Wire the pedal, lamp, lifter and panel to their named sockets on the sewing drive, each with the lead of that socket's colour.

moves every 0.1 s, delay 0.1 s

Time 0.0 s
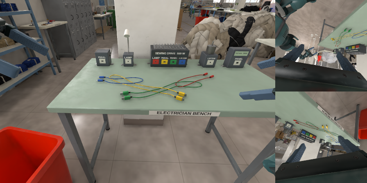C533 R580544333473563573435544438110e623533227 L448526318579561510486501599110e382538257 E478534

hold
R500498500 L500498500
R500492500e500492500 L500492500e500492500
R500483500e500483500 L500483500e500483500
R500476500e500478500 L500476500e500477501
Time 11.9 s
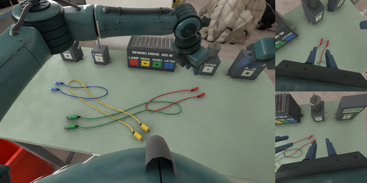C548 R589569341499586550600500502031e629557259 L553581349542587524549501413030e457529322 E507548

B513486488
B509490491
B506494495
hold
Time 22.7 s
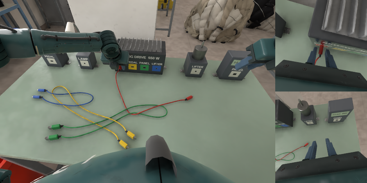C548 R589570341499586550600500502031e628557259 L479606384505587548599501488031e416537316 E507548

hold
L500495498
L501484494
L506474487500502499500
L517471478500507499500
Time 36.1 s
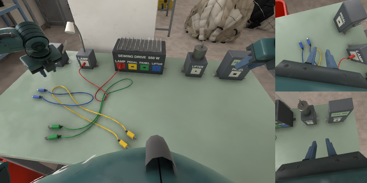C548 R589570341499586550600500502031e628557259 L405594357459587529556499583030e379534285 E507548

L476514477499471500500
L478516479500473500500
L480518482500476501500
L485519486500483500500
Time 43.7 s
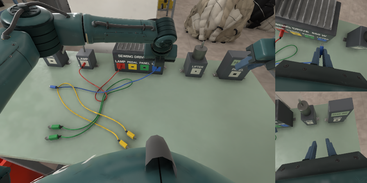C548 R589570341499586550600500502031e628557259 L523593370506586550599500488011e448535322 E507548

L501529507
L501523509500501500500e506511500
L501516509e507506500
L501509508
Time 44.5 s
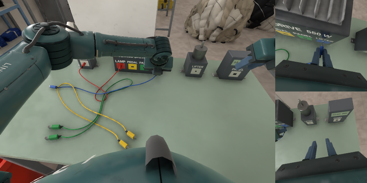C548 R589570341499586550600500502031e628557259 L524605375506586550599500487011e451540321 E507548

L500500501
hold
L500500501499500501500
L501499502
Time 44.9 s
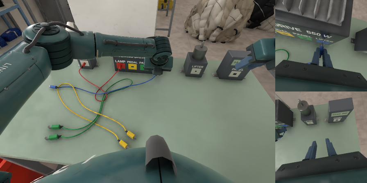C548 R589570341499586550600500502031e628557259 L524606375506587550599501487011e452540321 E507548

L501499505
L501500506
L501500507
L501500507
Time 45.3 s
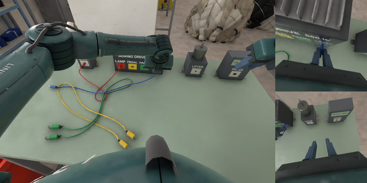C548 R589570341499586550600500502031e628557259 L524605378505587549599501487011e454541321 E507548

L501500508
L501500509
L501500511
L501500511
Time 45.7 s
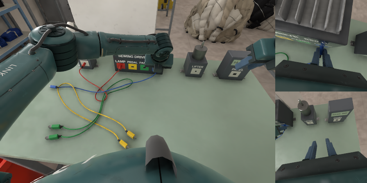C548 R589570341499586550600500502031e628557259 L524605379505588548599501487011e455541321 E507548

L501499512502500499500
L501499515
hold
hold
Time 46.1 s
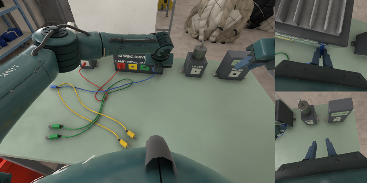C547 R589569341499586551600500502031e628557260 L525605380505588546599501488011e456542322 E507548

hold
L501499509
L500499504
L500499501
L500499499
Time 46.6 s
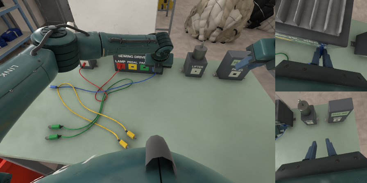C548 R589570341499586550600500502031e628557259 L524605379505587548599501488011e454542321 E507548

L500499498
hold
hold
L500499500
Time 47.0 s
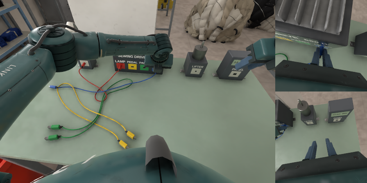C548 R589570341499586550600500502031e628557259 L524605379506587550599500488011e454542321 E507548

hold
hold
hold
L500500499500500500519
hold
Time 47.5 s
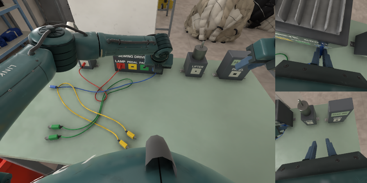C548 R589570341499586550600500502031e628557259 L524605379506587549599500487012e454542321 E507548

hold
hold
R499500500 L499499500
R490502496499499500500 L498490496
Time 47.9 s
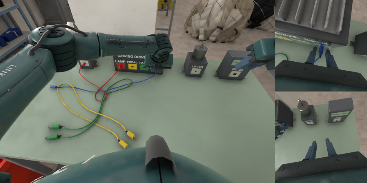C548 R589570341499586550600500502031e628557259 L524605379506587549599500487030e454542321 E507548

R479505490499498500500 L497477492
R466508485498494500500 L489467486
R457511481497489500500 L478464481500501500500
R452512479496486500500 L466467479500502500500e456476498
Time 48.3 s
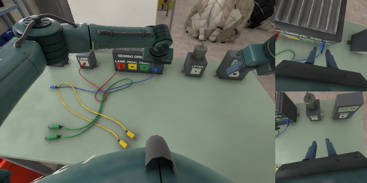C548 R576573335495588548599500510031e626560262 L519593374506587550599500487030e445535322 E507548

R451513478496486499500 L459472481500502500500e452480495
R452513479496486499500 L454477484500502500500e449484491
R452512480496486499500 L452481486499503500500e450489488
R452513479496486499500 L450484488499503501500e449491484
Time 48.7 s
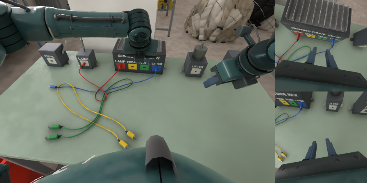C548 R556578326487590541595500531031e620564270 L501583367508586549599500483030e424528318 E507548

R452513479496486499500e480506524 L449485490500502501500e450493481
R453514479496486498500e482499524 L449486491500502500500e452496476
R454514479496485498500 L449488492500502500500e453499474
R454515478496485498500e474502526 L448489493500502500500e455500472
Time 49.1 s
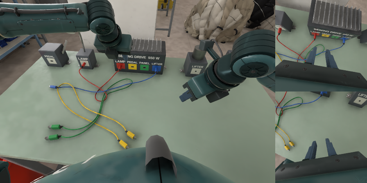C548 R536584318482593532587499550031e611565281 L480577363510586549598500480030e404526309 E507548

R454515479496486498500e473499526 L448489494500503500500
R454516479497486498500e469500525 L448490495
R454517480497486498500 L448490495500502500500
R455518480496486498500 L452492496499502501500
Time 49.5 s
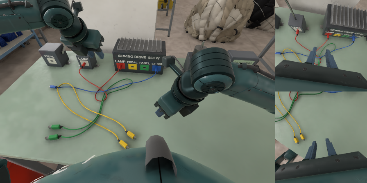C548 R516591309479595524575500567031e597566291 L458572360512586549597500477030e387527294 E507548

R457520480497486497500 L458493497499502501500
R462521482498488498500 L467494498
R468522485498490498500 L476496499500501500500
R478520490498494499500 L487498500
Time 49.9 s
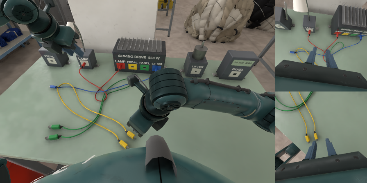C548 R500600301480597516562500579031e582571297 L443570359513587548597500474030e379530284 E507548

R487517494
R494510498 L500500500
R498504499
hold
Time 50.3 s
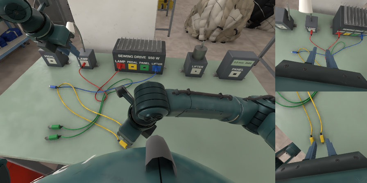C548 R496605300480597515560500580031e579573296 L442570359513587548597500474030e379530283 E507548

hold
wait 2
R503504499
R505510498
R505513498500499500500
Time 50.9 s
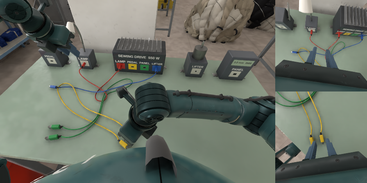C548 R497607299479597515560500580031e581574295 L442570359513587548597500474030e379530284 E507548

R503514499
R501512500
R500510500
R500508500
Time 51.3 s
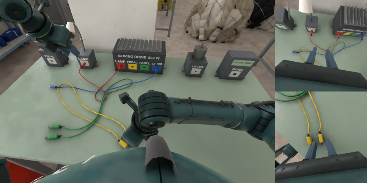C548 R498612299479597515559500580031e582576294 L442570359513587548597500474030e379530283 E507548

R500505500
hold
R500501500
hold
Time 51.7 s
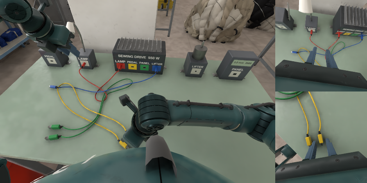C548 R498613299479597515560500580031e582577293 L442570359513587548597500474030e379530283 E507548

hold
R500500500500500500470
hold
hold
hold
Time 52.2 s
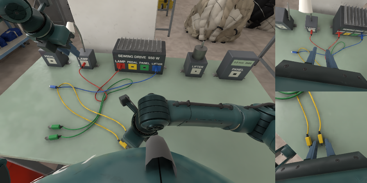C548 R498613299479597515560500580017e582577293 L442570359513587548597500474030e379530283 E507548

hold
hold
R500497501 L502500500
R501487501501499500500 L510499501500504497500
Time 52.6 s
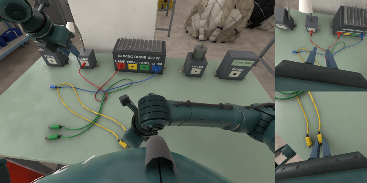C548 R498613299479597515560500580011e582577293 L442570359513587548597500474030e379530284 E507548

R502474503503497499500 L520498502498508494500
R506463510507489496500 L530497503497511491500
R511458519512482493500 L538496503496514489500e510496514
R516461528515478492500 L541496503494515488500
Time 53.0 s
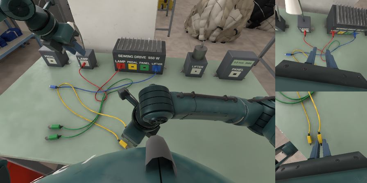C548 R500601302481596520550492586011e582567298 L452569360527586543592490463030e381530288 E507548

R520467536516477493500 L541495502494515488500
R522473542516477494500 L541496501493515488500
R522477544517478496500 L540497501493515489500
R522481545518477498500 L539497501493515490500
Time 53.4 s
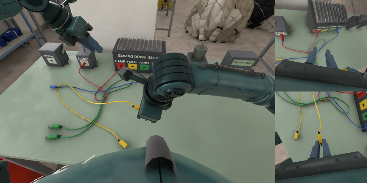C548 R508588318481591536518468593011e593556297 L469567361549583526578470446030e388530297 E507548

R522483545518477499500 L539498500492515490500
R522484545518477500500 L539498499491515490500
R521485544517477501500 L539499498490515491500e530505524
R519488541515479503500e526499478 L539499497490515492500
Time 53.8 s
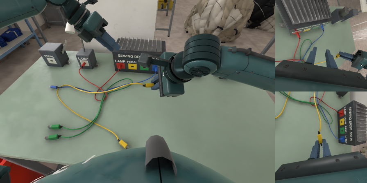C548 R517580337467581549488445583011e607553289 L486566361564577503560453435030e400533307 E507548

R517490535513482504500e520500481 L538500497490515492500
R513493526511486503500e514500486 L537502496490515492500
R509495519508491502500 L536504494489515493500
R504497510504496501500 L536506492491513495500
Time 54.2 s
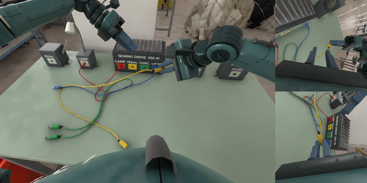C548 R524577350452570553473431567011e614553283 L502566359570567477538437433030e416537316 E507548

L534509491493509497500
L526511491496505499500
L517511493
L508507496
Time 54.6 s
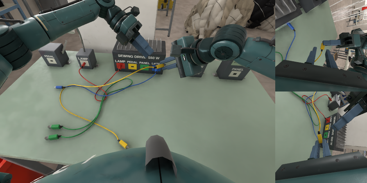C548 R525576352450568553472429565011e614553282 L514570355569562462528429435030e427541319 E507548

hold
L500500500
hold
L501500499
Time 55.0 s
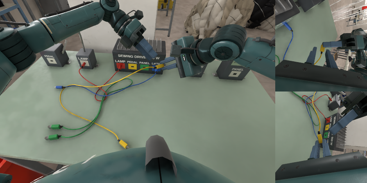C548 R525576352450568553472429565011e614553282 L516571355569562463528430435030e427542320 E507548

L503503495500500499500
L506506490
L507508489
L508508489499501500500
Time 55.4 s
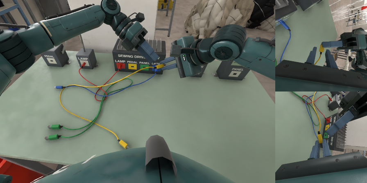C548 R525576352450568553472429565011e614553282 L518573351570561463527429435030e426543319 E507548

L508509491
L507508493
L505506496
L503504497
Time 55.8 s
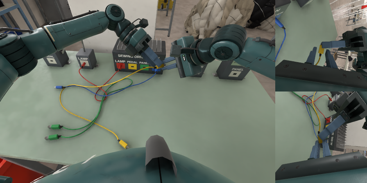C548 R525576352450568553472429565011e614553282 L521577348569561462527429435030e426545319 E507548

hold
hold
hold
L500500500500500500470
hold
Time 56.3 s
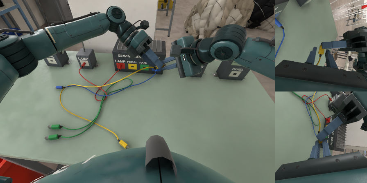C548 R525576352450568553472429565011e614553282 L521577348569561462527429435029e426545319 E507548

hold
hold
L500500501
hold
hold
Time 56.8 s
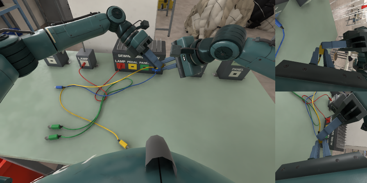C548 R525576352450568553472429565011e614553282 L521577348569561462527429435016e426545319 E507548

R500500499500499500500
hold
hold
R500500500500499500519
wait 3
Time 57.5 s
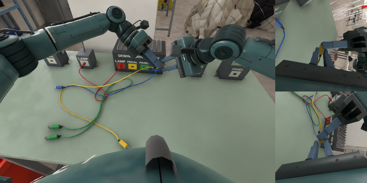C548 R525576352450568553472429565029e614553282 L521577348569561462527429435016e426545319 E507548

R501499499
R506493494
R513486489499502500500 L499501500
R523479484497507500500 L492504504503496501500
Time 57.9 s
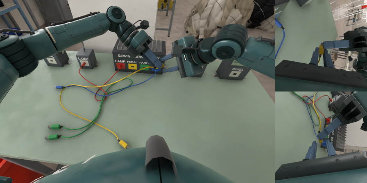C548 R527574350450569553472429565030e616552280 L521577348569561462527429435016e426545319 E507548

R531477482494514500500 L484509509506492502500e478495494
R532481484491520501500 L481510512509486505500
R530488489489524502500 L481508513512480508500
R529493492489526503500 L482507514514477510500
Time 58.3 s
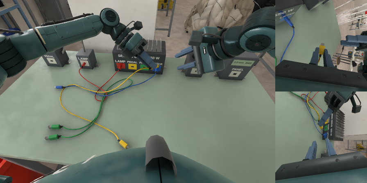C548 R539566343461573556489436576030e622546275 L515581352570568479540437434016e415542316 E507548

R528496494489526504500 L481506515513477511500
R529498496489525505500 L481505515512478512500
R529500497490525506500 L480504515511477512500
R529501497491526506500 L480504515509477513500e501470497
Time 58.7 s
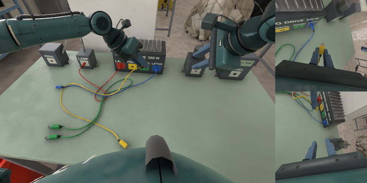C548 R551564341477580555523449583030e624544272 L507583358559579515570459442016e409531312 E507548

R529502497491526507500 L480504516508477514500e509470500
R529503499492526508500 L480504517507477516500
R528504499493526509500 L481503517506477516500
R527504499494525510500 L484502516504478515500
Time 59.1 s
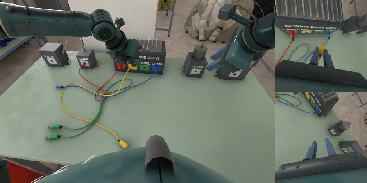C548 R563565340489585552558464573030e626543268 L498585365532586540592482465016e414521313 E507548

R527504500494525510500 L487501516503481513500
R528505501495526511500e506498488 L492501515502488509500
R527505501497526511500e508498484 L495501514501493505500
R527504501498525511500 L498500509
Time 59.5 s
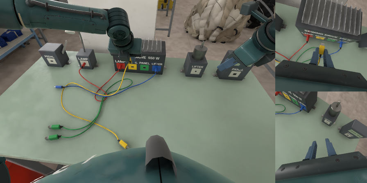C548 R575567340494587548586480548030e629543262 L493585372507587549599499487016e423518316 E507548

R526505502499525511500
R524506502500523510500 L500501500
R521504502501520509500
R517503501501515507500
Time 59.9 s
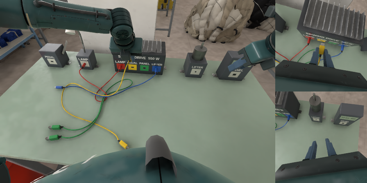C548 R585570340497587549599495515030e631544256 L493586373506587549599500489016e423519316 E507548

R512502501501511504500
R506501501
hold
R500500500500500500500
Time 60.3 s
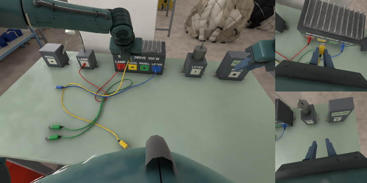C548 R590571341499587550600500502030e632545255 L493586373506587549599500488016e423519316 E507548

hold
L500502500
L500509500
L500518501
L501525502
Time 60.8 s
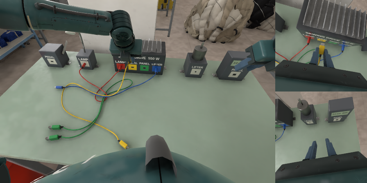C548 R590571341499587550600500502030e632545255 L493590373506587549599500488016e424521317 E507548

L501529503
L501531504e507514504
L501530505e509512504
L501523507e509511504
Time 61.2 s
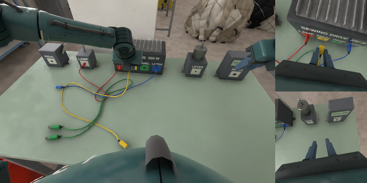C548 R590570341499587550600500502030e632544255 L493602375506587549599500488016e426526318 E507548

L501515509500499500500e507509503
L501509508e505507502
L501504506e502505501
L501500504
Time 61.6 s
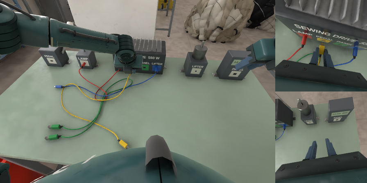C548 R589570341499587550600500502030e632544255 L494606378506587549599500489016e429529319 E507548

hold
L500500500
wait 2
L499500501
L499500503
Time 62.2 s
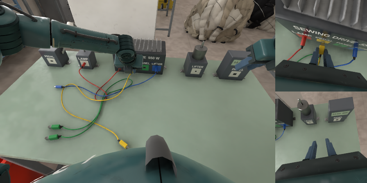C548 R589570341499587550600500502030e632544255 L494606378506587549599500489016e429529319 E507548

L500500505
L501500506
L501500506
L501500507
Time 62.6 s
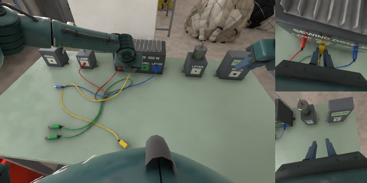C548 R589570341499587550600500502030e632544255 L494606380506587549599500489016e430530320 E507548

L501500508
L501500510
L501500512
L501500514
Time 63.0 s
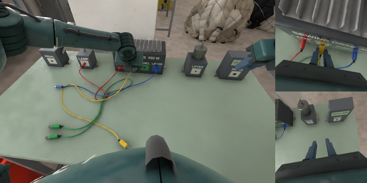C548 R590570341499586550600500502030e632544255 L494606382505588547599500489016e431531321 E507548

L501500516
L501500514
L501500515
hold
